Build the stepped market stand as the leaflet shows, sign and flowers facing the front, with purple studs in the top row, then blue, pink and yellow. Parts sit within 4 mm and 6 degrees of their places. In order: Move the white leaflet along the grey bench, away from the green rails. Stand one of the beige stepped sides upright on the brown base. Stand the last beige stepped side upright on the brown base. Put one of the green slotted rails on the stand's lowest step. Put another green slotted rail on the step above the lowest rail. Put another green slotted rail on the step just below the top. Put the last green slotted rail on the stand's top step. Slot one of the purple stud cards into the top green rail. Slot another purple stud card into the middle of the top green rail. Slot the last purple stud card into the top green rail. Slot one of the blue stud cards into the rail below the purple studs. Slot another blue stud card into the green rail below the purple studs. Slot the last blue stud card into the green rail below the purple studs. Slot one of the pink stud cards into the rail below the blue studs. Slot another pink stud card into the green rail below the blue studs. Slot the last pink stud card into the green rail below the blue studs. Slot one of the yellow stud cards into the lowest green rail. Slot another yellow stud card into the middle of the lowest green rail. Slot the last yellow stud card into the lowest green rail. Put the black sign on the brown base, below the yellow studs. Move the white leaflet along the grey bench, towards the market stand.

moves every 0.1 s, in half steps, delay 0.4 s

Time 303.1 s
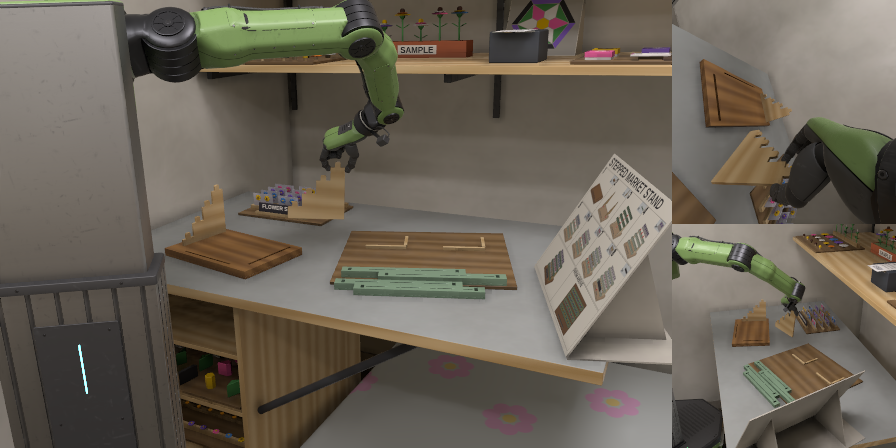C517 R497585653492585553401489503019t515523624i515571625m506544567r490538562e510501576

R460498476507472503500
R461498474505472502500
R465498476505474502500
R467498477507474503500
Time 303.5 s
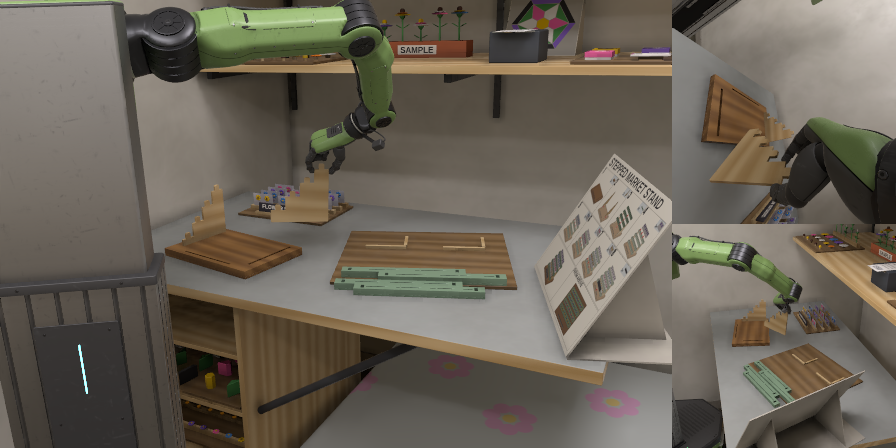C517 R488585648479581554403487482019t515523624i515571625m506544567r490538562e510501576

R467498475507472503500
R469496476505472502500
R470496478505472502500
R472496479505472502500
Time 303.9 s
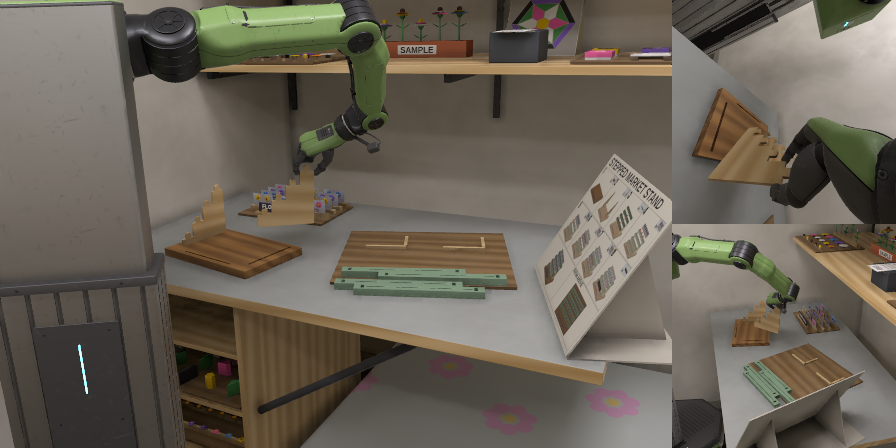C517 R479584643466578553409487461019t515523624i515571625m506544567r490538562e509499578

R473494482505472502500
R477496483505474502500
R480496487505476502500
R482496490504480502500
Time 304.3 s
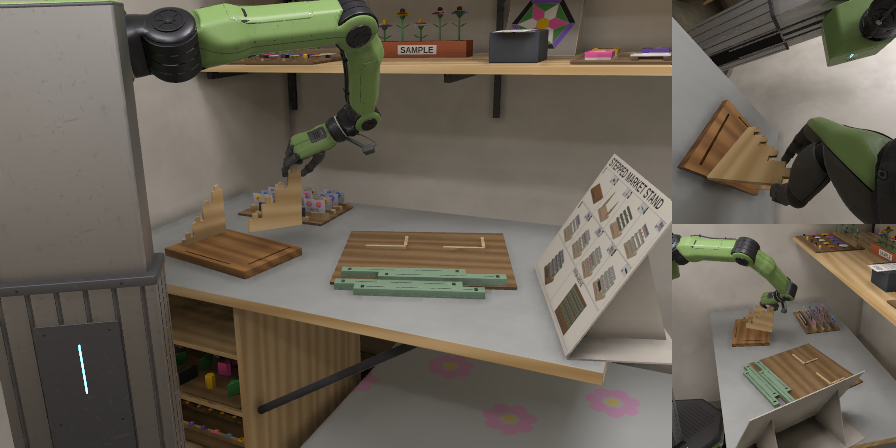C517 R472584638454575548419488442019t515523624i515571625m506544567r490538562e508497582

R485494494504484500500
R489494495504488500500
R492496494502490501500
R495498496
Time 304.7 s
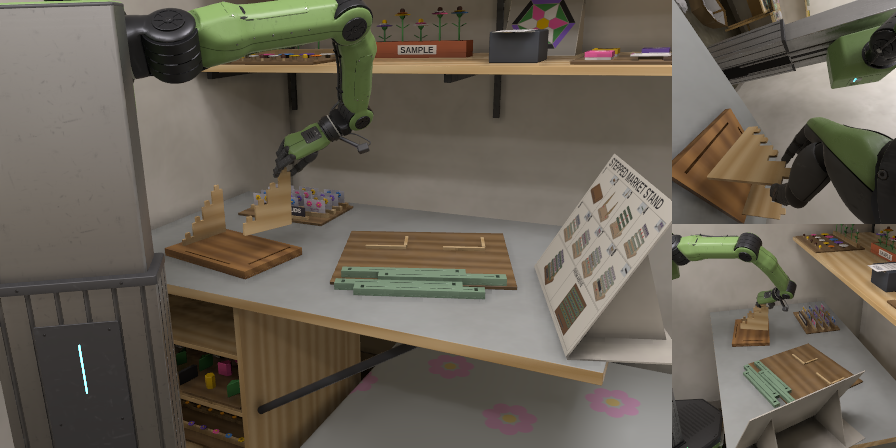C517 R467583634444572542432490427019t515523624i515571625m506544567r490538562e505495587

R498500499500496500500
hold
R498500499500500500500
hold
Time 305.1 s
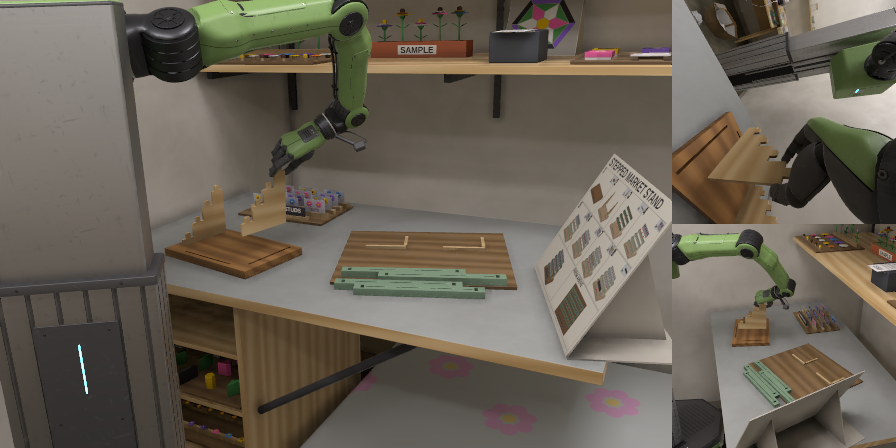C517 R464582633441571539439491422019t515523624i515571625m506544567r490538562e503492591

R500500500
R500510500e500512500
R500526500e500528500
R499538502e500538500
